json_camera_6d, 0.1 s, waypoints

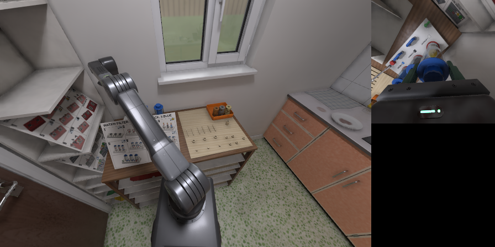R -439 -183 892, 0 69 72, -84 -39 37, 70. Base. Camera 777, 0 -69 -72
{"arm": {"position": [-0.439, -0.183, 0.892], "rotation": [-0.538, 0.609, -0.583, -0.843, -0.388, 0.373], "gripper": 0.070}, "base": [0.000, 0.000, 0.000]}

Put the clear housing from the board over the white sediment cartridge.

{"arm": {"position": [-0.439, -0.146, 0.930], "rotation": [-0.539, 0.608, -0.583, -0.842, -0.388, 0.374], "gripper": 0.060}, "base": [0.000, 0.000, 0.000]}
